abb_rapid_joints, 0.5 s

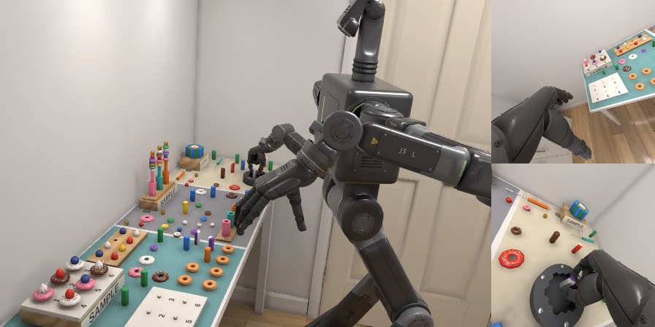R joints -19 6 58 118 23 -73 -2, 190 -565 845, 3 -3 -100, 70 -72 4, 11, tips 15 28 125, 15 66 126, 7 43 70, -10 40 61, -22 40 56. L joints 93 116 -78 133 87 -66 19, 276 440 1113, 0 0 -100, -100 0 0, 96, tips 15 12 123, 21 -106 124, 4 -106 125, -13 -107 122, -28 -104 102. Torso joints 367. Base. Camera 409 1195 1503, -9 -94 -33, -99 7 7
T_ROB_R: MoveAbsJ [-18.7,6.4,58.2,118.3,22.6,-72.6,-2.2], vmax, fine, tool0;
T_ROB_R: g_MoveTo 10.8;
T_ROB_R: Set_thumb [14.8,28.3,124.5];
T_ROB_R: Set_index [15.1,65.7,126.0];
T_ROB_R: Set_middle [6.5,42.5,70.1];
T_ROB_R: Set_ring [-9.7,40.3,61.2];
T_ROB_R: Set_little [-21.8,39.8,55.5];
T_ROB_L: MoveAbsJ [92.9,115.8,-78.4,133.0,87.1,-66.0,19.4], vmax, fine, tool0;
T_ROB_L: g_MoveTo 96.0;
T_ROB_L: Set_thumb [15.0,12.0,123.1];
T_ROB_L: Set_index [21.1,-105.7,124.2];
T_ROB_L: Set_middle [4.0,-106.2,125.3];
T_ROB_L: Set_ring [-12.6,-106.9,121.5];
T_ROB_L: Set_little [-28.1,-104.4,102.2];
Set_torso [367.2];
Set_base [0.0,0.0,0.0];

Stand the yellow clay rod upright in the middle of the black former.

T_ROB_R: MoveAbsJ [-19.5,10.5,57.5,125.2,24.7,-80.8,1.8], vmax, fine, tool0;
T_ROB_R: g_MoveTo 10.6;
T_ROB_R: Set_thumb [14.8,27.8,124.5];
T_ROB_R: Set_index [15.0,64.8,125.0];
T_ROB_R: Set_middle [6.5,43.3,73.5];
T_ROB_R: Set_ring [-9.7,39.9,65.4];
T_ROB_R: Set_little [-20.9,39.6,58.7];
Set_base [-0.1,-0.1,0.0];
